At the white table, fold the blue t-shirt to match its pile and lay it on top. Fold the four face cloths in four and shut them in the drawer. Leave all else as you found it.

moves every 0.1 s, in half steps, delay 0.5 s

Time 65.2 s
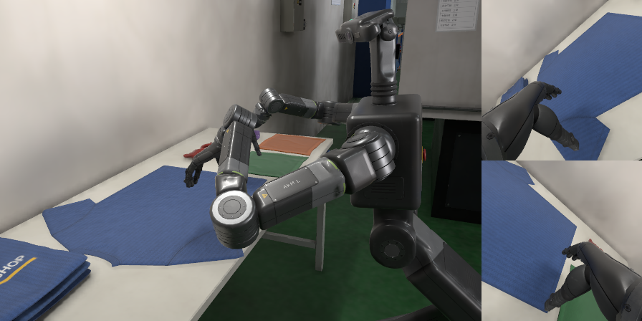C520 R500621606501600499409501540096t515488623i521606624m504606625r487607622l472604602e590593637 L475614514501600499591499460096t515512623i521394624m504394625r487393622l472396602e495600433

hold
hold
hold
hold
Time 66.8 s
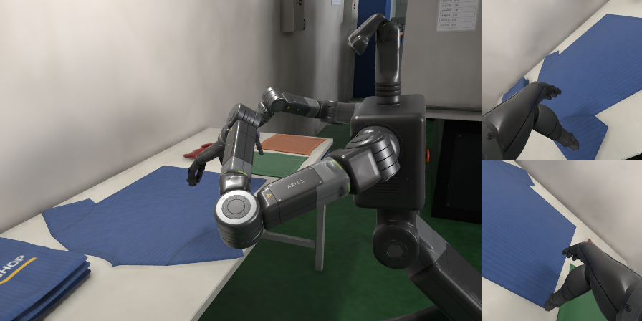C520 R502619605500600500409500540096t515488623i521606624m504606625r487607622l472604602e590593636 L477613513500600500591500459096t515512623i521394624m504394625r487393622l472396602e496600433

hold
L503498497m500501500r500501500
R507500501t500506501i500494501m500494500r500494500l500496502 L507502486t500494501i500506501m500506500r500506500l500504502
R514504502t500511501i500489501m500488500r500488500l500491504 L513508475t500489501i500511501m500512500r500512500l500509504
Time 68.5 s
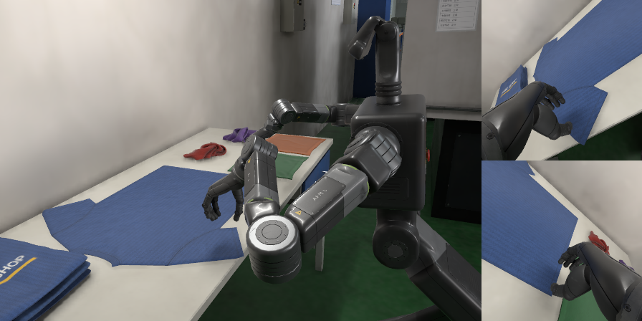C520 R512632609500600500409500541045t515517624i521576626m504577625r488576622l473578609e601596639 L486630492500600500591500459041t515480624i521424625m504423625r488424622l473422609e511602406

hold
hold
R500498500
hold
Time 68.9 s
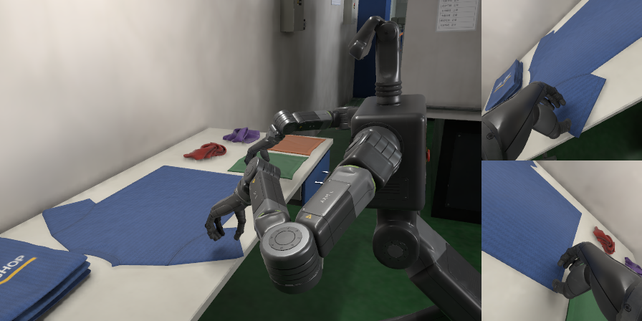C520 R513643610500600500409500541023t516531623i521567625m504571625r488574622l473576609e605600638 L487643488500600500591500458035t515477624i521429625m504426625r488426622l472424609e519603399

hold
hold
hold
hold
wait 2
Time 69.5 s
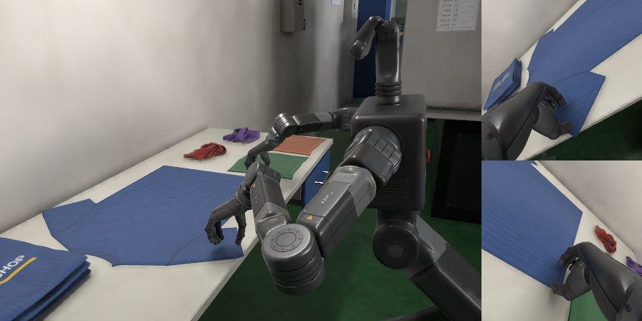C520 R513644610500600500409500541038t515520624i521573625m504573625r488574622l473576609e605600638 L487644488500600500591500459038t515480624i521427626m504427625r488426622l472424609e519603399

hold
hold
R503498501
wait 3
R500506500 L501506502
R500524500502502499500 L501524502
R500530500 L501530502502500499500
R500520500 L502520499
R500508500 L501506497
R501504497 L502504499
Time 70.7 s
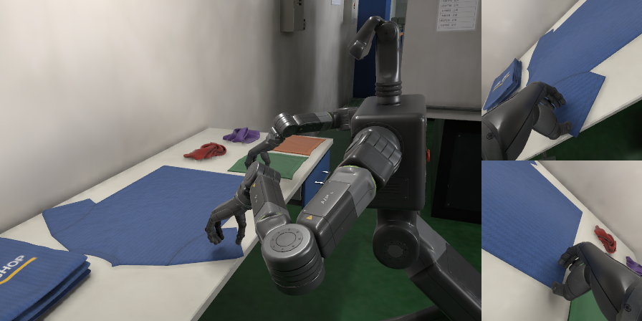C520 R513644610500600500409500541038t515520624i521573625m504573625r488574622l473576609e606600638 L487644488500600500591500459038t515480624i521427626m504427625r488426622l472424609e519603399

R502504499 L500504500
R500504500 L500504500
R500504500 L502504499
R500504500 L502504499
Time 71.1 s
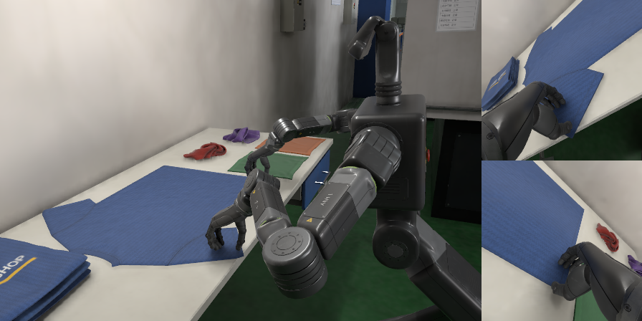C520 R513649611500600500409500542038t515520624i521573625m504573625r488574622l473576609e605602638 L487649488500600500591500459038t515480624i521427626m504427625r488426622l472424609e520605399

R502504499 L502504499
R502504499 L500504500
R502506499 L500506500
L502506499
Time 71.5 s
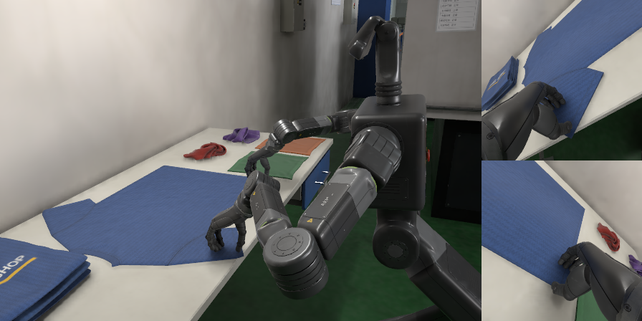C520 R513650610500600500409500542038t515520624i521573625m504573625r488574622l473576609e605602637 L487650488500600500591500459038t515480624i521427626m504427625r488426622l472424609e520605399

Rm500501500
hold
L500504500
Rm500501501
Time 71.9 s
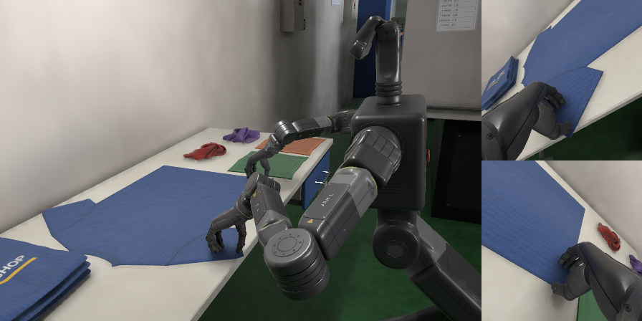C520 R513651610500600501409500542038t515520624i521574625m504573625r488574622l473576609e605603637 L487651488500600501591500459038t515480624i521427626m504427625r488426622l472424609e520605399

Ri500500501 Li500500499
Lt501500500
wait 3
R500506500t500503500i500494499m500496500r500495500l500496500 Lt500496500i500502500m500504500r500505500l500504500
R498506501t500504501i500493500m500495500l500495500 L498504501t500495500i500503501l500505500
R496506502m500495500r500495500 L496504502m500505500r500505500l500505500
R497506503t500504500i500494500m500495500r500495500l500495500 L495504502t500496500i500503500m500504500r500505500l500505500
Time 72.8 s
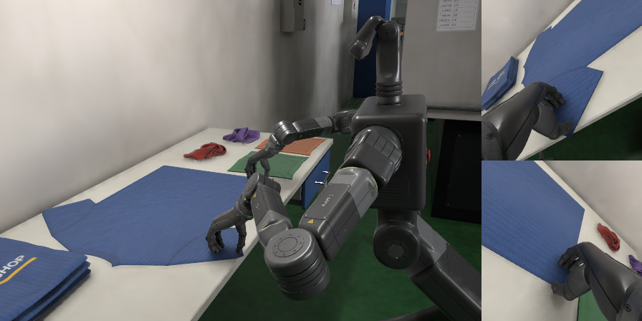C520 R513651610499600501409499542038t515520624i521573626m504573625r488574622l473576609e606603637 L487651488500600501591500459038t515480624i521427625m504427625r488426622l472424609e521605399

R497506503t500505500i500493500m500495500r500495500l500495500 L495504502t500496500i500505500m500504500r500505500l500505500
R496506502t500505500i500493500m500495500r500495500l500495500 L495504502t500496500i500505500m500505500r500505500l500505500
R496506502t500505500i500493500m500495500r500495500l500495500 L495504502t500496500r500505500l500505500
R496506502t500505500i500492499m500495500r500495500l500495500 L495504502t500495500i500505500m500505500r500505500l500505500
R496506502t500505500i500492499m500495500r500495500l500495500 L495504502i500505500m500505500r500505500l500505500
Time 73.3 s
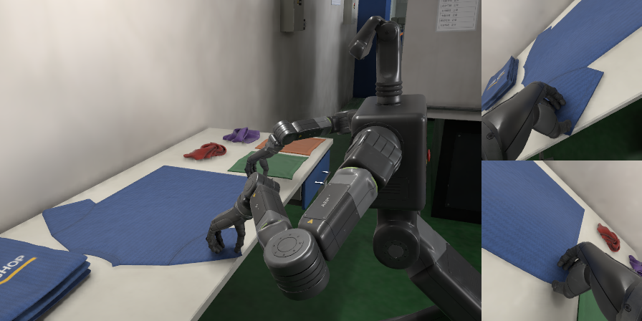C520 R512651611499600501409499542028t515524625i521567626m504567625r488568622l473570609e605603637 L487651488500600501591500459030t515476624i521430625m504432625r488432622l472430609e520606399

R496506502t500505500i500493500m500495500r500494500l500495500 L495504502t501495500r500505500l500505500
R496504502t500506500i500494500m500495500r500494500l500495500 L495504502t501495500i500505500m500505500r500505500l500505500
R496506502t500506499i500494499m500495500r500494500l500495500 L495504502t501495500i500505500m500505500r500505500l500506500
R496506502t500507499i500493498m500495500r500494500l500495500 L495504502t500495500i500505500r500505500l500506500
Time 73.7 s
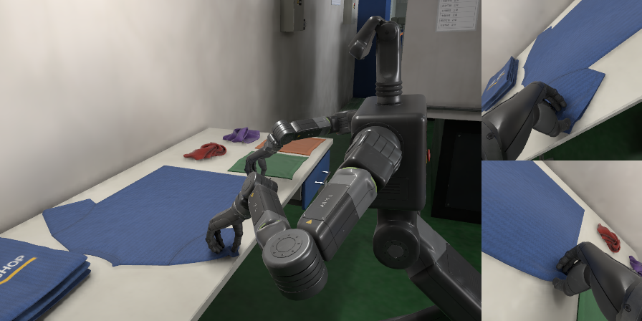C520 R511651611499600501409499542017t515529625i521561626m504562625r488562622l472564609e604603637 L486651489500600500591500459022t514473624i521435625m504436625r488438622l472435609e520606400

Rt500508499m500495500r500494500l500495500 Lt500495500i500505500m500505500r500506500l500506500
Rt500503499i500499500m500495500r500495500l500494500 Lt500495500i500505500m500505500r500506500l501506500
Rm500495500l501495500 Lt500494500i500505500m500505500r500505500
Rt501517495i499493497m500496498 Lt500494500i500505500m500505500
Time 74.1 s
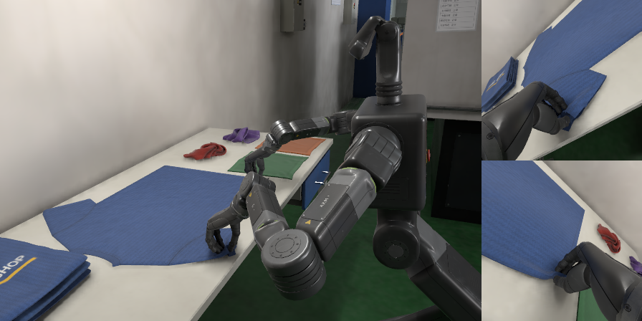C520 R510651612499600501409499542006t515534625i521553626m504555625r488555622l472558609e603603637 L484651489500600501591500459011t515467624i521441625m504442625r488444622l472442609e519606400

Rt503532487i498484493m501494496 L502504499t500493500i500506499m500506500
Rt506544476i498477488m501490493l500499500 Lt501492498i500504499m500502499
Rt506543475 L502504499t502475490i499514495m500507496
Ri495479489 Lt505460480i497522490m501511493
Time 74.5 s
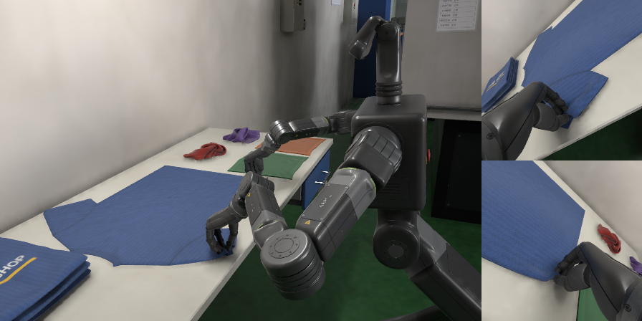C520 R509651612500600501409499542002t515534625i521551626m504550626r487548622l472551610e603603637 L484651490500600501591500459001t515463625i521447626m504447626r488452622l472450610e519607401

Rt506541476i497478488 Lt506453473i496525487m501514492
Lt506454474m502514493
hold
hold
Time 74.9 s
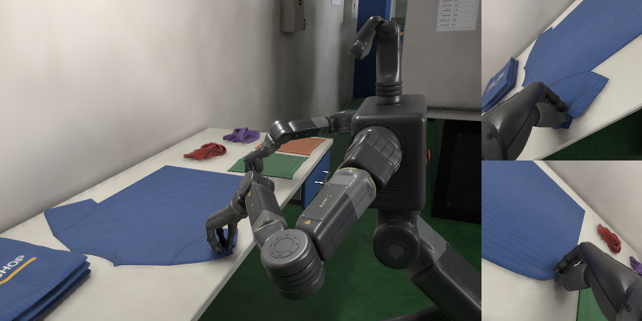C520 R509651612500600501409500542000t515538625i523550625m504551625r488547622l473549609e603603637 L484651490500600501591500459000t515462626i521448626m504449626r488453622l473451609e519607401

Ri497477488 Lm503513493
hold
L498502501
R503504501499500498500 L493492503
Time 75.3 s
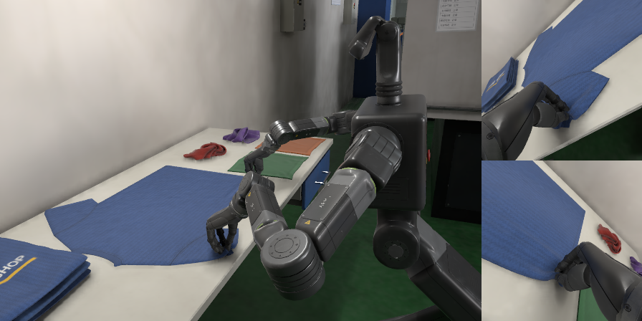C520 R509651612500600501409499542000t514539624i521550625m503551625r488547622l472549609e603603637 L484651490500600501591500459000t515460625i523448626m503449626r488453622l473451609e519607401

R503502501 L486480508
R501500502 L475464513498502501500
R503498501 L466452517
R503496501 L461446520
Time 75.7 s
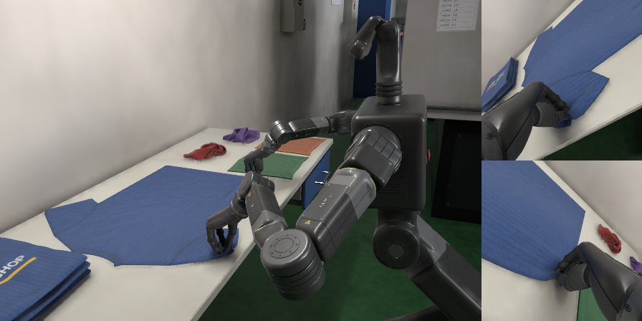C520 R509651612500600501409499542000t514539624i522550626m503551625r488547622l472549609e603603637 L484651490500600501591500459000t515459625i523448626m503450626r488453622l473451609e519607401

R501494502 L459448520
R501492502 L457450521
R500492500 L456452519
R500492500 L456454519
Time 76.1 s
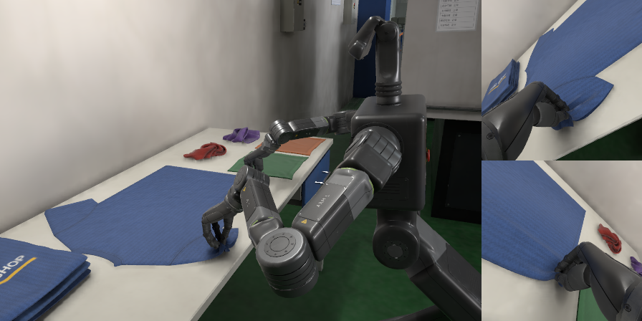C520 R509651612500600500409500542000t514539624i522551626m503551625r487547622l472549609e603603637 L479645492500600500591500458000t515459625i523448626m504450626r488453622l473451609e515607404

R498490501 L456454519
R493486503 L457454521
R487484506 L455454522
R480480509 L455456522
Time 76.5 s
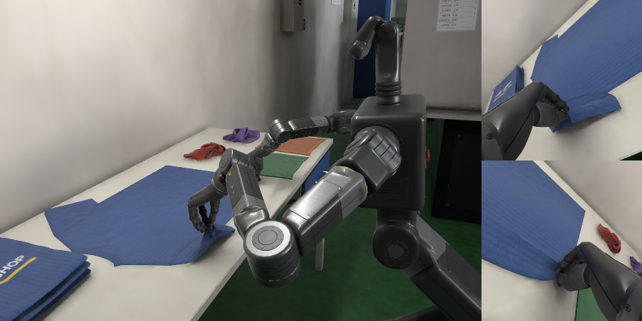C520 R509650612501600500409500542000t514540624i522551626m503551625r487547622l472549609e603603637 L471636496500600500591500458000t515459625i523448626m504450626r488453622l473451609e511607409

R474476511 L452456521501498502500
R467472515 L454458520
R463472516 L454460520
R467476515 L462466519
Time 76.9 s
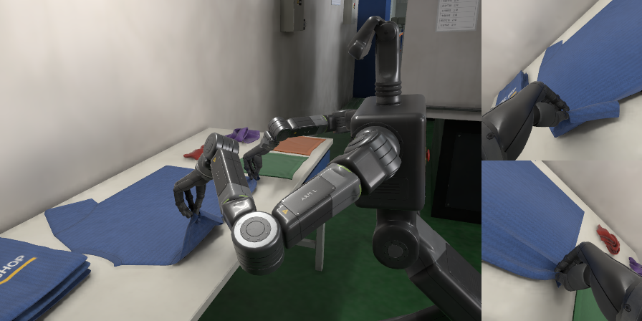C520 R508648613501600500409500542000t514540624i522551626m503551625r487547622l472549609e602602637 L462627500500600500591500458000t515459625i523448626m504450626r488453622l473451609e505605417

R476480511 L473476512
R489488505 L487486506
hold
hold
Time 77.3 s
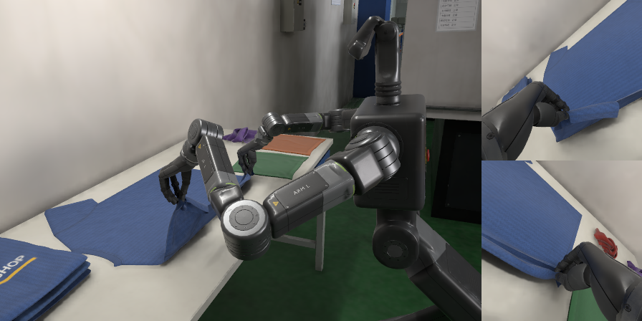C520 R502643615501600500409501542000t514540624i522551626m503551625r488547622l472549609e598601637 L452618505500600500591500458000t515459625i523448626m504450626r488453622l473451609e499603425

hold
hold
hold
hold
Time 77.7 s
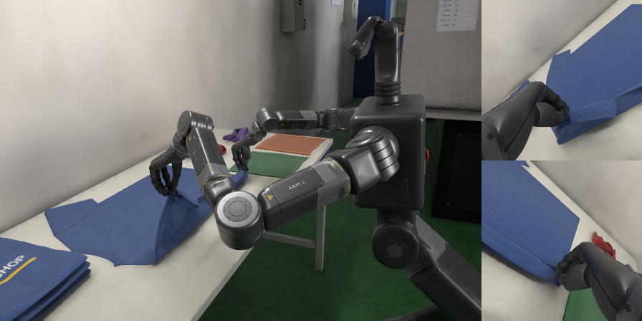C520 R497640618501600500409501542000t514540624i522551626m503551625r487547622l472549609e593600636 L447614507500600500591500458000t515459625i523448626m504450626r488453622l473451609e496600431

hold
hold
hold
hold
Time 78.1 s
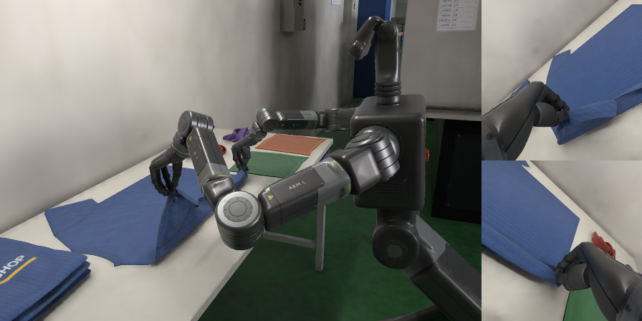C520 R497640617501600500409500542000t514540624i522551626m503551625r487547622l472549609e593600636 L447614507500600500591500458000t515459625i523448626m504450626r488453622l473451609e496600431

hold
hold
hold
hold
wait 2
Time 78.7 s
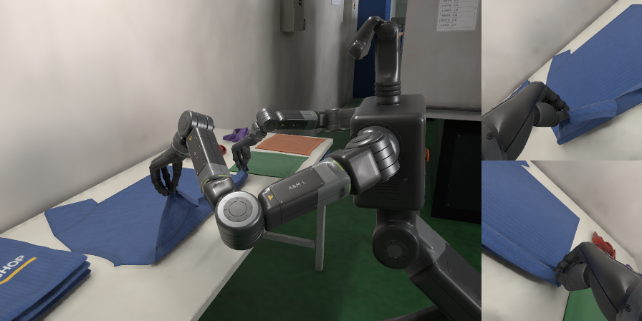C520 R497640617501600500409500542000t514540624i522551626m503551625r487547622l472549609e593600636 L447614507500600500591500458000t515459625i523448626m504450626r488453622l473451609e496600431

hold
R496498502497498499500 L491502504
R491498504496498495500 L478508510
R484500507497500493500 L463516516
R481500506496500491500 L454522520e492498526
R479502507496500491500 L452528519
R481500506496500491500 L452532521
R485504506497500493500 L456536519503500501500
R487504506497500493500 L459538520502500505500
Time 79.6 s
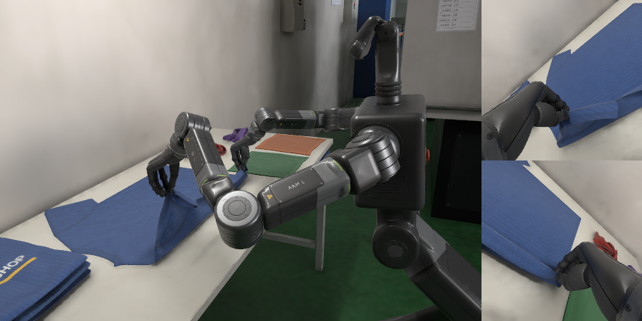C520 R496641618503600498409503541000t514540624i522551626m503551625r488547622l472549609e592600635 L444616508500600500591500458000t515459625i523448626m504450626r488453622l473451609e496601432

R489506505497500493500 L462542517503500507500
R487506506497500493500 L462544517503500507500
R487508506497500493500 L462542517502500505500
R488508503497500493500 L462542519502500505500
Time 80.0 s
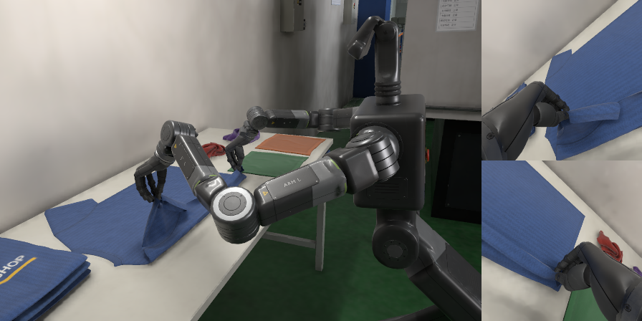C520 R492641619510599495409511541000t514540624i522551626m503551625r487547622l472549609e586599633 L433622513500600500591500458000t515459625i523448626m504449626r488453622l473451609e494601438

R489508505497500493500 L462544519
R489510505498500495500 L462544517502500504500
R491510504498500495500 L460542518502500505500
R491510504498500495500 L462542517
